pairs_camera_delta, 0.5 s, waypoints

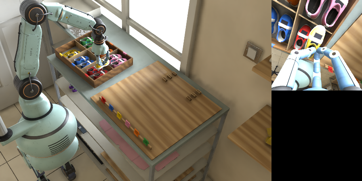R -199 -160 1849, 1 71 71, 67 52 -53, 1, tips 0 -11 146, 6 4 146, -6 3 146. Base. Camera 2144, 1 -70 -71

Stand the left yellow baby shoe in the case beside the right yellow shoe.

position x=-158 y=-97 z=+93 rotation rx=+0.0 ry=+1.4 rz=+0.9 grip=-1 thumb thumb_x=+0 thumb_y=+8 thumb_z=-4 index index_x=-11 index_y=-7 index_z=-7 middle middle_x=+11 middle_y=-7 middle_z=-7 | base forward=+0 left=+0 turn_left=+0.0
